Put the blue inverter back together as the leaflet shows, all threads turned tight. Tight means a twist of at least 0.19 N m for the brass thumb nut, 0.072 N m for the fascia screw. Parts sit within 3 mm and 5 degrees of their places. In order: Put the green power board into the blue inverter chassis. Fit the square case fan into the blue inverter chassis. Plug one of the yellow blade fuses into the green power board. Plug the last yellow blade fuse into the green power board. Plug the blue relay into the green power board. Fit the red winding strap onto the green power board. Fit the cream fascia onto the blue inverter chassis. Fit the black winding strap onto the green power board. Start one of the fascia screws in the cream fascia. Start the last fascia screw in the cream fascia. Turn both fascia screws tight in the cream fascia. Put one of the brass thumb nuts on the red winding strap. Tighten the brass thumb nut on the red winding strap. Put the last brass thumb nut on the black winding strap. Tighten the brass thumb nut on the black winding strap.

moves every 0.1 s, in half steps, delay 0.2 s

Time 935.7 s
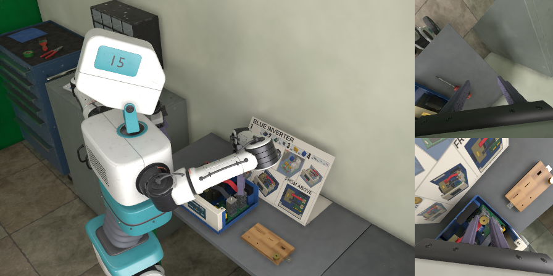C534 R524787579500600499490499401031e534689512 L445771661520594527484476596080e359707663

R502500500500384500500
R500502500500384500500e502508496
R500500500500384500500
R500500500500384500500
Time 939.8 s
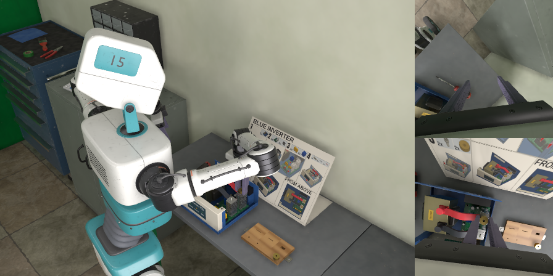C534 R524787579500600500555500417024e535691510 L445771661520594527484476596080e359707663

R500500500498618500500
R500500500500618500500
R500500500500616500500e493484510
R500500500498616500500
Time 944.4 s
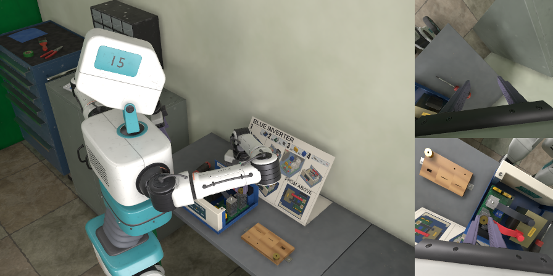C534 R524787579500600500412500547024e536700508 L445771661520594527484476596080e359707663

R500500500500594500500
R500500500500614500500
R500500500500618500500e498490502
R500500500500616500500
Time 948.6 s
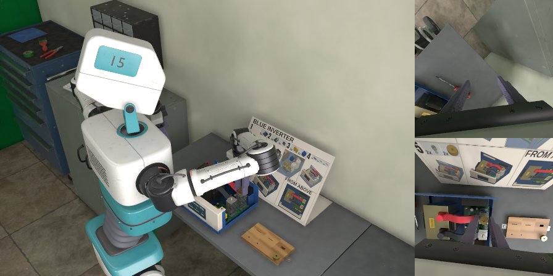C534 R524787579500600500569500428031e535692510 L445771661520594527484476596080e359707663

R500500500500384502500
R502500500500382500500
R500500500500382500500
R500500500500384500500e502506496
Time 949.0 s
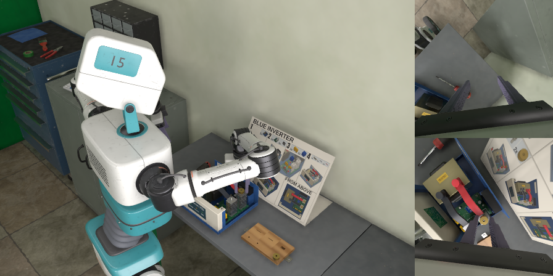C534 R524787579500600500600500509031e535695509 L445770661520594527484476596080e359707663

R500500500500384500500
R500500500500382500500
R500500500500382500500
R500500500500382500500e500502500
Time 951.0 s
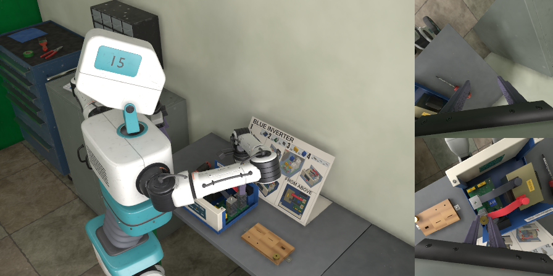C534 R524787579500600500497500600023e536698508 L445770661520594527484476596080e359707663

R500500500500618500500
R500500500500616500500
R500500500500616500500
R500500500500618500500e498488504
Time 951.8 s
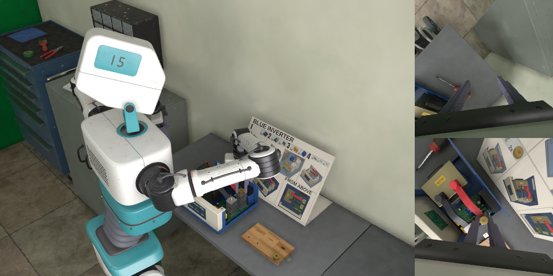C534 R524787579500600500595500470023e535694509 L445771661520594527484476596080e359707663

R500500500500616500500
R500502500500618500500
R500502500500618500500e495484508
R500502500500616500500
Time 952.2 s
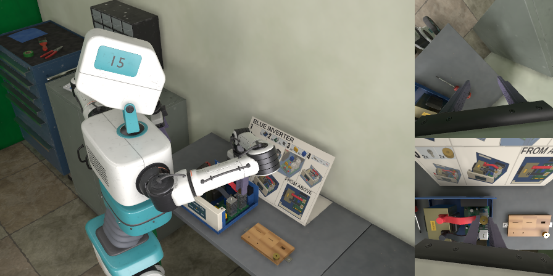C534 R524787579500600500546500411023e535692510 L445771661520594527484476596080e359707663

R500502500500616500500
R500502500498618500500
R500502500498618500500
R500502500498608500510e491480511
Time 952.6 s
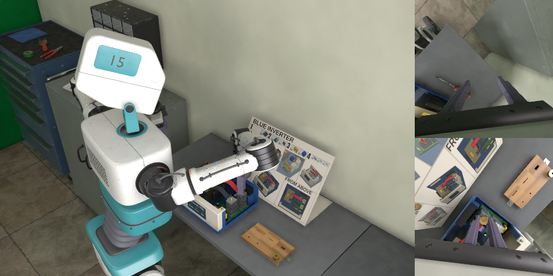C534 R524787579500600500459500409023e534689511 L445771661520594527484476596080e359707663

R500502500498568500508
R500502500500526500500
hold
hold
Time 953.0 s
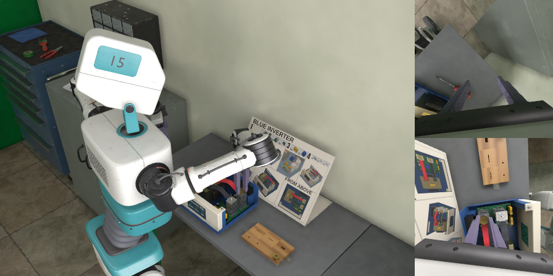C534 R524787579500600500408500460023e532685513 L445771661520594527484476596080e359707663

hold
hold
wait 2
R500498500500454500500
R500498500500408500500
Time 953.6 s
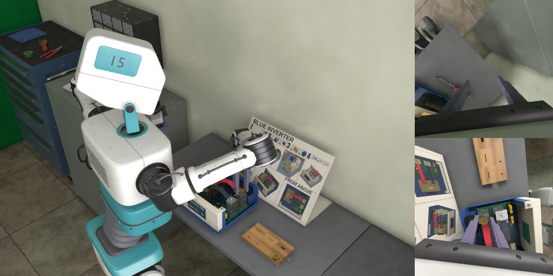C534 R524787579500600500408500462031e532685513 L445770661520594527484476596080e359707663

R500500500500392500500
R500502500500390500500
R500500500500392500500
R500500500500392500500
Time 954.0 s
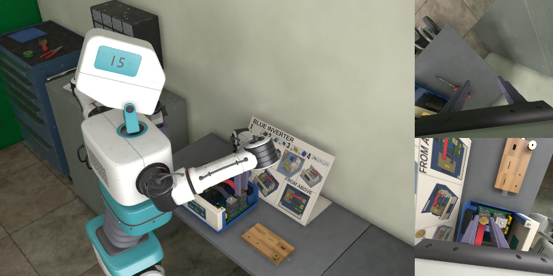C534 R524787579500600500441500419031e533688512 L445770661520594527484476596080e359707663

R500500500500392500500
R500500500500390500500e502506496
R500500500500390500500
R500500500500392500500
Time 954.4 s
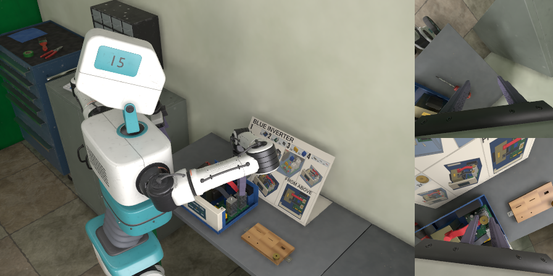C534 R524787579500600500531500405031e535692511 L445771661520594527484476596080e359707663

R502500500500392500500
R500500500500392500500
R500500500500392500500e502506494
R500500500500390500500
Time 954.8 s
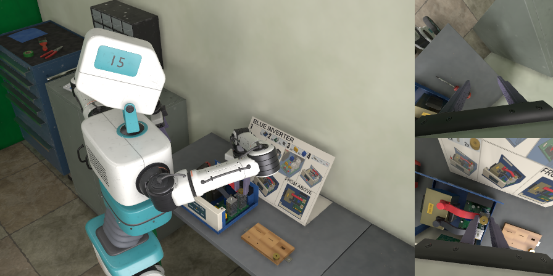C534 R524787579500600500586500450031e535694510 L445771661520594527484476596080e359707663

R500500500500390502500
R500500500500392502500
R500500500500392500500e500500498
R500500500500392500500
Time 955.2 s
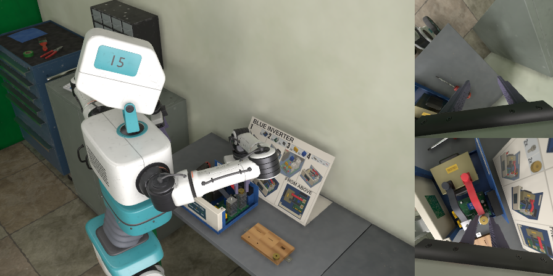C534 R524787579500600500595500531031e536696509 L445771661520594527484476596080e359707663

R500500500500392500500
R500500500500392500500
R500500500500390500500
R500500500500390500500
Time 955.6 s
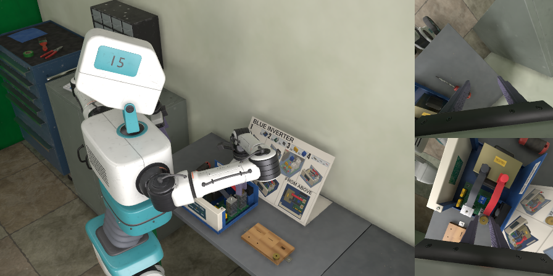C534 R524787579500600500542500591031e536697509 L445771661520594527484476596080e359707663

R500500500500392500500e500502502
R500500500500392500500
R500500500500392500500
R500500500498400500469
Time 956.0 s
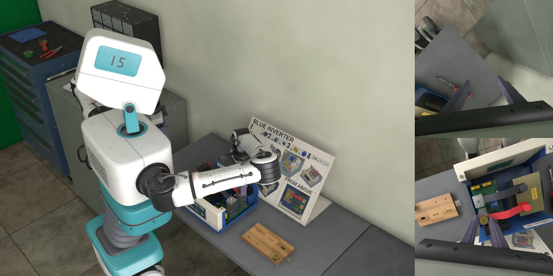C534 R524787579500600500461500592031e536699508 L445770661520594527484476596080e359707663

R500500500498438500500
R500500500500478500500
R500500500
hold
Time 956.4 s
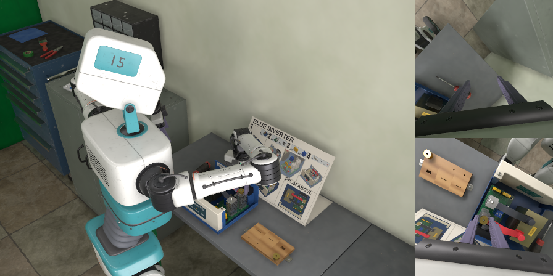C534 R524787579500600500412500547031e536700508 L445771661520594527484476596080e359707663

hold
R500500500500508500500
R500500500500548500500e500494500
R500500500500592500500
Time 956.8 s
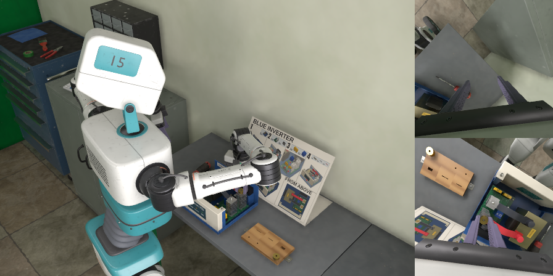C534 R524787579500600500411500546023e536700508 L445771661520594527484476596080e359707663

R500500500500610500500
R500500500500614500500e498490502
R500500500500614500500
R500500500500614500500
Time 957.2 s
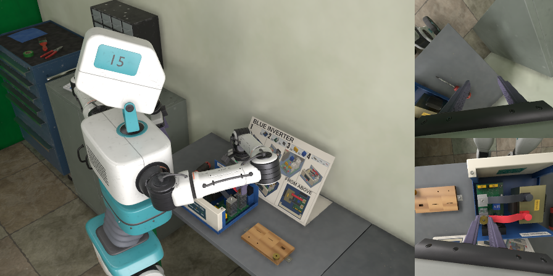C534 R524787579500600500460500592023e536699508 L445771661520594527484476596080e359706663

R500500500500614500500
R500500500500614500500e498490504
R500500500500614500500
R500500500500614500500
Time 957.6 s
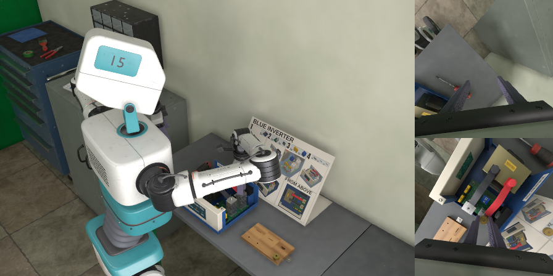C534 R524787579500600500545500590023e536698508 L445770661520594527484476596080e359707663

R500500500500614500500
R500500500500614500500
R500500500498616500500e498488506
R500500500498616500500
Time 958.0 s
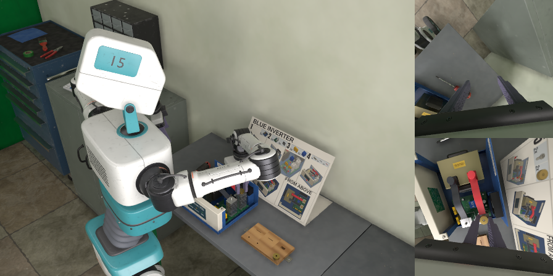C534 R524787579500600500597500523023e536696509 L445770661520594527484476596080e359707663

R500500500500614500500
R500500500500614500500e496486506
R500500500500614500500
R500500500500614500500
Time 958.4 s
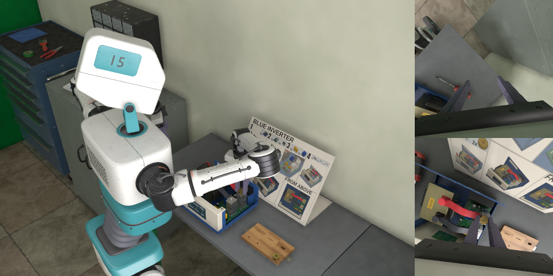C534 R524787579500600500580500440023e535694510 L445771661520594527484476596080e359707663

R500500500500614500500
R500500500498614500500
R500500500498614500500
R500500500500608498500e493480510
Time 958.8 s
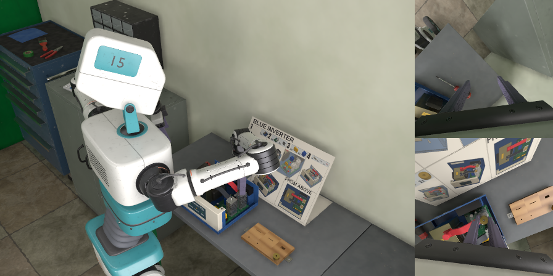C534 R524787579500600500506500400023e535691510 L445770661520594527484476596080e359707663

R502500502500568498500
R502500502500526500500
hold
hold
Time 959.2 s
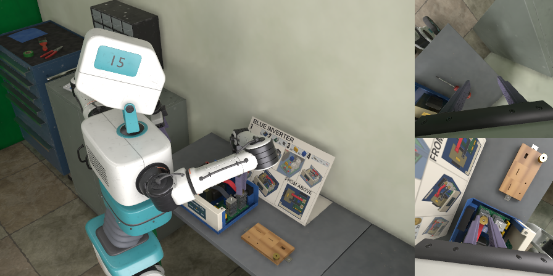C534 R524787579500600500449500414023e533688512 L445770661520594527484476596080e359707663

R502500502500506500511
hold
hold
hold
hold
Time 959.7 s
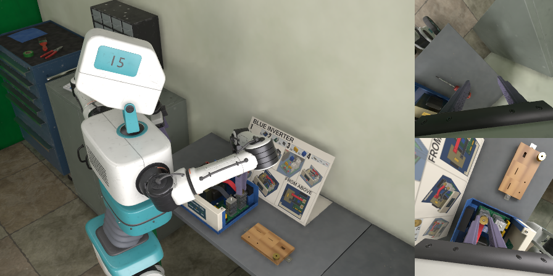C534 R524787579500600500447500415033e533688512 L445771661520594527484476596080e359707663

hold
R500492496502492496500
R504474494505480490500
R511468483505468486503
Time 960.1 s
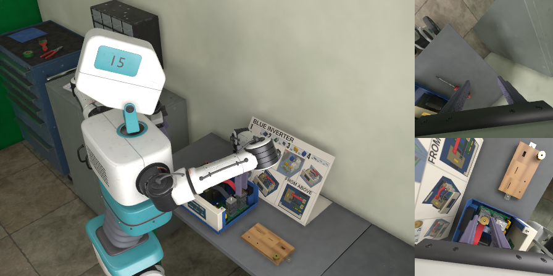C534 R524787579500600500447500415034e533688512 L445771661520594527484476596080e359707663

R521480465507460484500
R528496450507454480500
R533510438506446476500
R531518432502442476500e504512418
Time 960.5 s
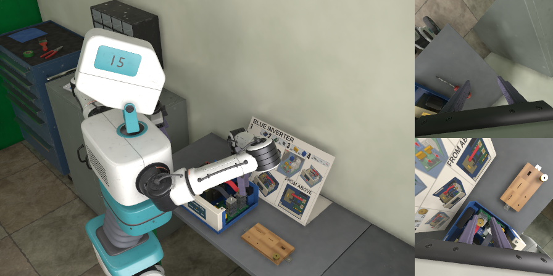C534 R528782574511599507471510405037e534684504 L445771661521594527484476596080e359707663

R531520432498440478500e507542404
R531522432493438479500e501550402
R531522428492438479500e489550401
R529522428487438483500e481552400
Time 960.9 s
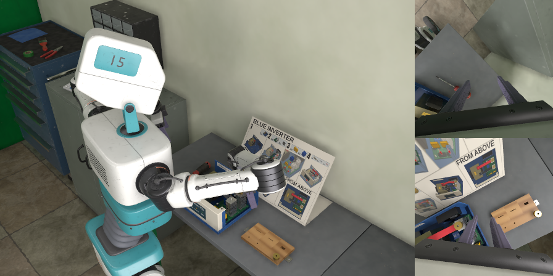C534 R535786559523596516518512402037e535687485 L445770661521594527484476596080e359707663

R529522428483438491500e475546410
R530524426478438496500e472534424
R526524426476438500500
R524522426478438504500e472516448
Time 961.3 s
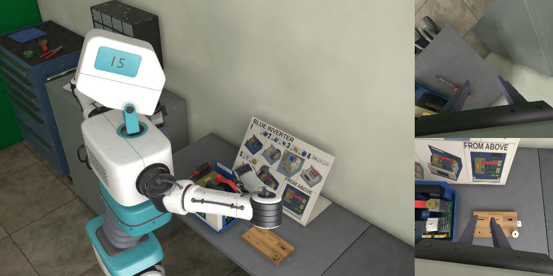C534 R541791543524595518562499421037e532698463 L445770661521594527484476596080e359707663

R524522426477438508500e475514456
R521522427477442510500
R519520435481448513500
R514516445485456515500
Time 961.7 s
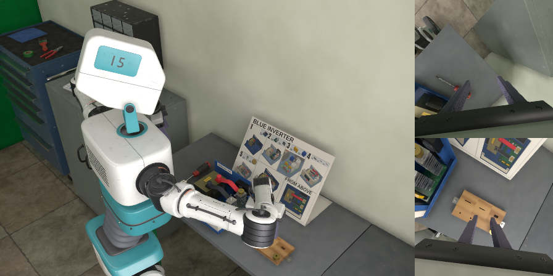C534 R548796524512599509593492464037e525703450 L445770661520594527484476596080e359707663

R511512455487464513500
R510510467491472507500
R508508477494482506500e498508496
R503504486496490504500e498510496
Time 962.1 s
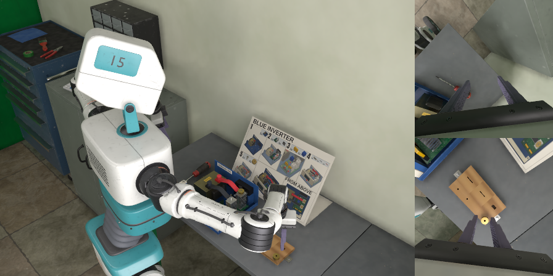C534 R550799515502600502599498489037e524703449 L445771661520594527484476596080e359707663

hold
hold
hold
R500520500
R500536500
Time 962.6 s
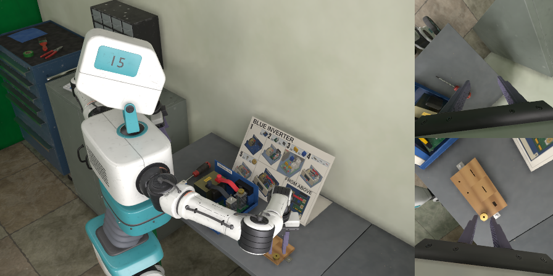C534 R551800512500600500600500496037e524705448 L445770661521594527484476596080e359707663

R500534500
R502522500
R500512500
hold
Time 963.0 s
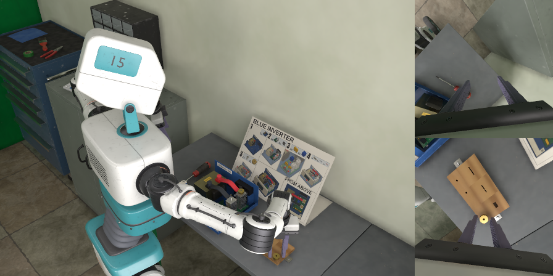C534 R551806512500600500600500496037e525706450 L445771661520594527484476596080e359707663

hold
R500500500500500500463
hold
hold
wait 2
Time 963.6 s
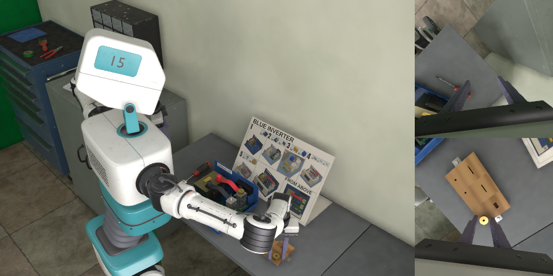C534 R551807512500600500600500496037e525707450 L445771661520594527484476596080e359707663

hold
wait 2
R500484502500490500500
R495470508500480500500
R484468523500466500500
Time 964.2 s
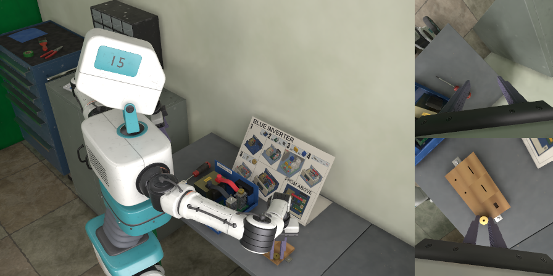C534 R551807512500600500600500496025e525707450 L445771661520594527484476596080e359707663

R473472540500452500500
R466472556500440500500
R463472561500434500500e525482544
R461472563500432502500
